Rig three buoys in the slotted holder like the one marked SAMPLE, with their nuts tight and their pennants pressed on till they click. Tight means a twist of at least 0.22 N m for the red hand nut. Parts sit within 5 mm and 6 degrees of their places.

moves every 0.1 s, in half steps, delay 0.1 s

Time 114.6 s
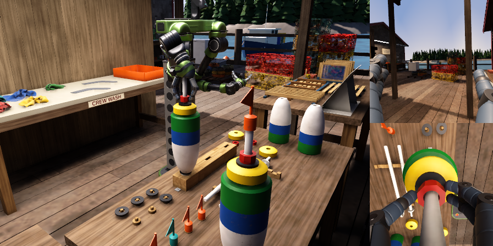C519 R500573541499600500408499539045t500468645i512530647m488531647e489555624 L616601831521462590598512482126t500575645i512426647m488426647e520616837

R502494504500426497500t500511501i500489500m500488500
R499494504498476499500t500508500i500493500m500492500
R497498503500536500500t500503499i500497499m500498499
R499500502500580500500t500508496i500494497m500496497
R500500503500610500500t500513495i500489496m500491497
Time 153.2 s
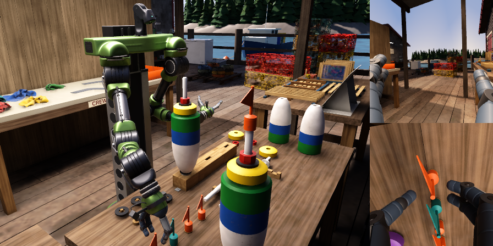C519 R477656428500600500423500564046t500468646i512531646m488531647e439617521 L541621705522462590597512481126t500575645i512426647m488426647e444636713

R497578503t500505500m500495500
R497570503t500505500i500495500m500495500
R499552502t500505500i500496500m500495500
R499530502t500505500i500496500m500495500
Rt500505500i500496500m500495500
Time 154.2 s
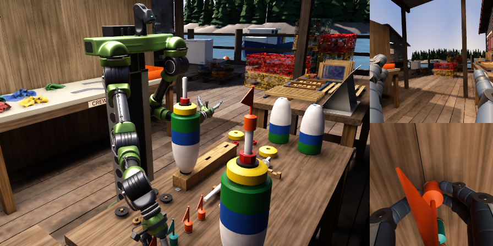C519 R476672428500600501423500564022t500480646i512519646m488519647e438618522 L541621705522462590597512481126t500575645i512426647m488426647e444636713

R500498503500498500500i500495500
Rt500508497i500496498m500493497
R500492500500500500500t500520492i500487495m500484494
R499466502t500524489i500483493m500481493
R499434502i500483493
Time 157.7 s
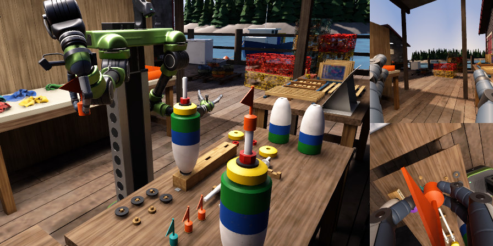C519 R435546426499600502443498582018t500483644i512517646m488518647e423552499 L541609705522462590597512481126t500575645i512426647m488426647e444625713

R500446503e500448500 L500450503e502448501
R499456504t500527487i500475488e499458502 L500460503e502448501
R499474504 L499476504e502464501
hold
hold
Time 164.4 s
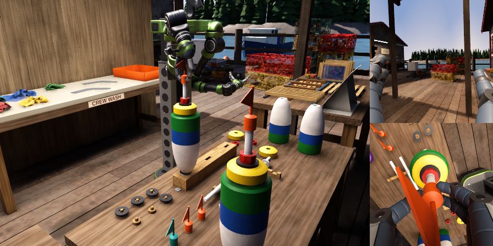C519 R500553542497600502442496582018t500481645i512515645m488516645e490557616 L609602822523462590597512481126t500575645i512426647m488426647e513615829

R500526497
hold
hold
R500516500
R498508499
R498500499503500500500
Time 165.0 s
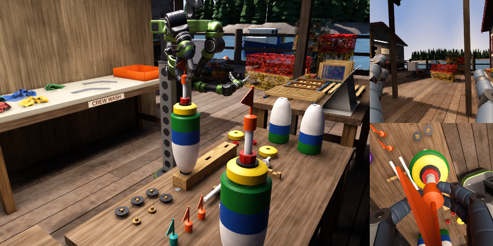C519 R500553541497600503442496582017t500482644i512516645m488517646e490557616 L609602821523462590597512481126t500575645i512426647m488426647e513616829

R498492499
hold
R500492503
hold
hold
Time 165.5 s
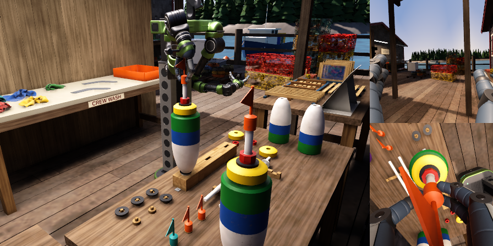C519 R500553541497600504442494581018t500482644i512517646m488517646e490555615 L609601821523462590597512481126t500575645i512426647m488426647e513616829

hold
R500496503t500515494i500488496m500487496
R500496503500498500500t500501500i500499500m500499500
R500498503t500499500i500501500m500501500
R500492503500500500500t500498500i500503500m500503500
R499464502t500497500i500504500m500504500
R499430502t500494500i500507500m500507500
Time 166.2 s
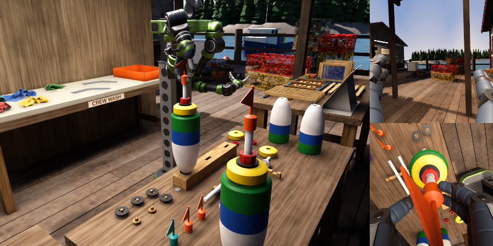C519 R500552541497600505442494581024t500479645i512519646m488520647e490553615 L609601821523462590597512481126t500575645i512426647m488426647e513616829

R499404504t500494500m500507499
R500394506m500504499
R500392506t500498501m500502500
R509398505t500496500i500504500m500503500
R549430505498498496500
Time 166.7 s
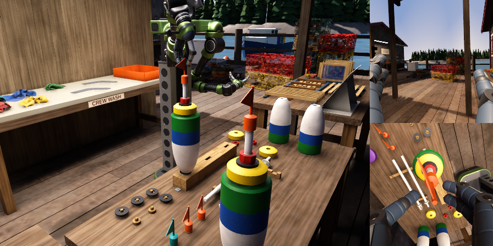C519 R500531540497600505442494581036t500473645i512526646m488526646e490532614 L609601821523462590597512481126t500575645i512426647m488426647e513616829

R591474505495496493500t500497500
R611536506495492493500
R608586506495490493500
R590624509497488495500
R575638512497488495500
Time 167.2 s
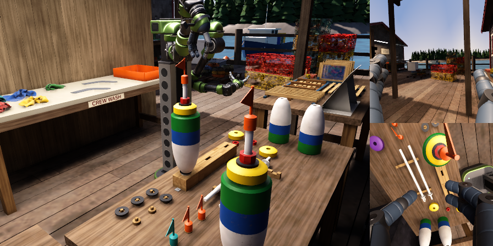C519 R520534541501600502438499578042t500469645i512529646m488529646e501542615 L610601821523462590597512481126t500575645i512426647m488426647e513616829

R562642517495488493500
R561644521495488493500
R560646523495488493500
R561646524495490493500
R558646524495490493500
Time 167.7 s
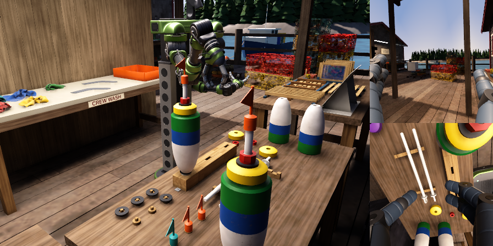C519 R535568544505600499431505572042t500469645i512529646m488529646e506572622 L609601821523462590597512481126t500575645i512426647m488426647e513615829

R557646526492490493500
R555646529492490493500
R556644530492490493500
R556644533492490493500
R556644533491492492500
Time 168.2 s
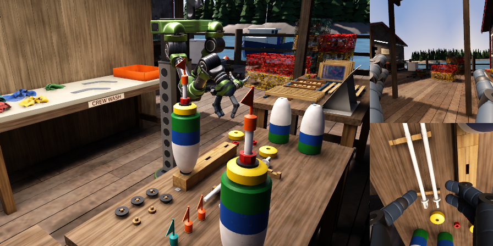C519 R549601550510599494426512566042t500469645i512529646m488529646e509596636 L609601821523462590597512481126t500575645i512426647m488426647e513616829

R553638533490492494500
R549626532490494494500
R539604528491494495500
R530582523494496495500
R517548514
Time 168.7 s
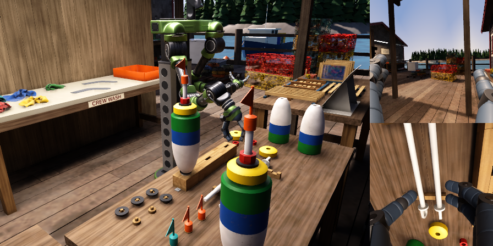C519 R560630556515598488423519561042t500469645i512529646m488529646e509610650 L609601821523462590597512481126t500575645i512426647m488426647e513616829

hold
R502502504
R500498503
hold
hold
R499506502e501508498 L500510503e500510500
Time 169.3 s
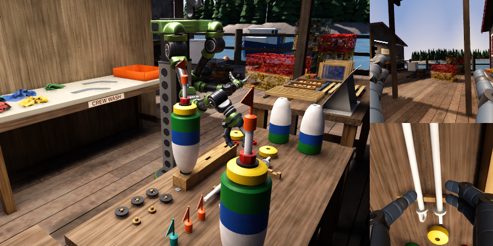C519 R561635557517598487423521560042t500469645i512529646m488529646e509611651 L609601821523462590597512481126t500575645i512426647m488426647e513616829

R499522502e501524498 L500524503e500526500
R499542502e500540500 L499542502e500542500
R499554502e500550500 L499556502e500550500
R500560503e500552503 L499562502e501552498
R500554503e502550501 L500558503e501550498
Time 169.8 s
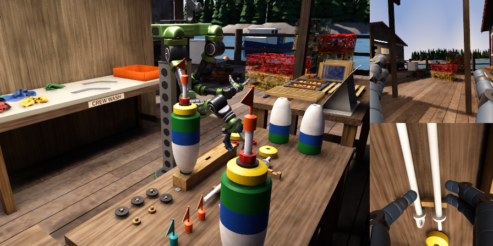C519 R561644557517598488423521560042t500469645i512529646m488529646e508619651 L609611821523462590597512481126t500575645i512426647m488426647e513624829

R500546503e500548500 L500550503e501548498
R499542502e501546498 L499544504e500548500
R499538502e503546497 L499540502e500548500
R499526502e501538496 L499528502e500542500
hold
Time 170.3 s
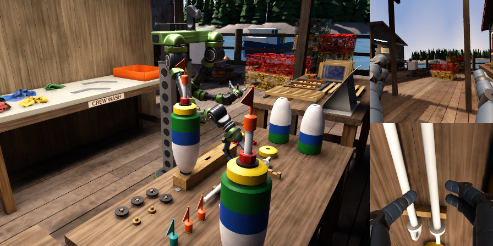C519 R561655557517598488423521560042t500469645i512529646m488529646e509630651 L609621821523462590597512481126t500575645i512426647m488426647e513635829

hold
hold
hold
hold
R504520498
R508542497t500504500i500496500m500496500
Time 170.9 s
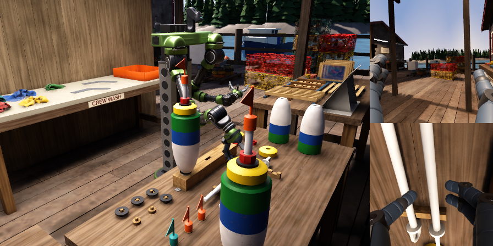C519 R561655557517598487423521560042t500469645i512529646m488529646e509631651 L609621821523462590597512481126t500575645i512426647m488426647e513636829

R511560496500498500500i500495500
R511562496t500504500m500496500
R508554497t500504500i500495500m500496500
R505542497t500504500i500495500m500496500
R504524498t500504500m500496500
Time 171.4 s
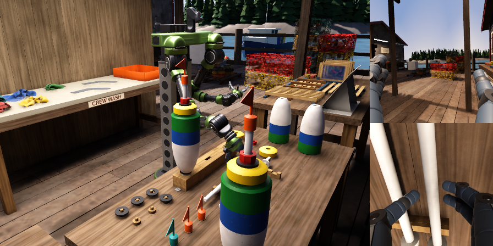C519 R564667556517598488422520560032t500474645i512523646m488524646e509631652 L609621821523462590597512481126t500575645i512426647m488426647e513636829

Rt500504500i500495500m500496500
Rt500504500i500495500m500496500
R499498502t500504500m500496500
Rt500504500i500495500m500496500
Rt500502500i500495500m500496500
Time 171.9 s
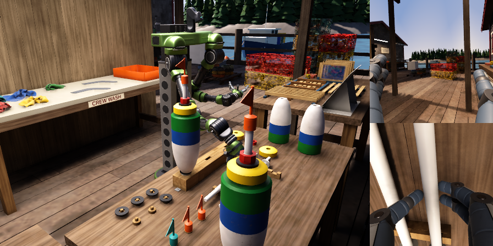C519 R564670555517598488422521560021t500480645i512517647m488518646e509631652 L609621821523462590597512481126t500575645i512426647m488426647e513636829

Rt500499500i500500499m500496500
Ri500501500m500496500
R499500502t500511496i500492497m500494498
Rt500523490i500483493m500487494
Rt500530485i500477490m500480491
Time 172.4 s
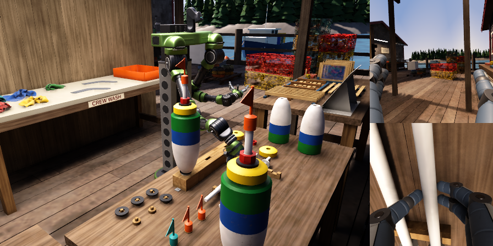C519 R564670555517598488422521560017t500481645i512515646m488515646e509631652 L609621821523462590597512481126t500575645i512426647m488426647e513636829

Rt500527486m500479490
Rt500526487i500477490
hold
R499480502
R499448502
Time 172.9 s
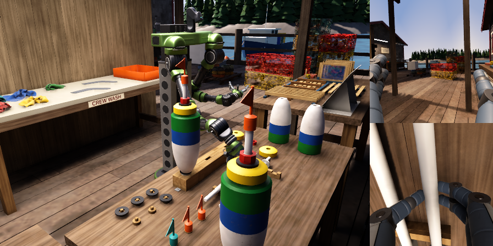C519 R564670555517598488422521560015t500483644i512515646m488515646e509631652 L609621821523462590597512481126t500575645i512426647m488426647e513636829

R499420510495500503500
R498410524485500511500
R498404548472500523500 L499500504
R494392571459500536500
R492380591449500543500
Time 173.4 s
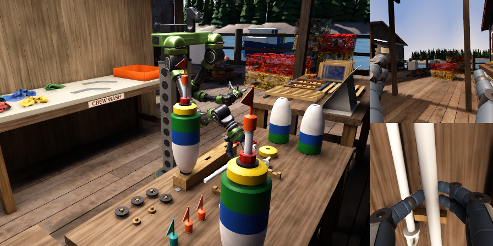C519 R563650562505596473420520556015t500483644i512515646m488515646e511635658 L609621821523462590597512481126t500575645i512426647m488426647e513635829

R489372601445502548500
R487372607443506548500
R484376610444508547500
R481382613442512545500
R479386616441514547500
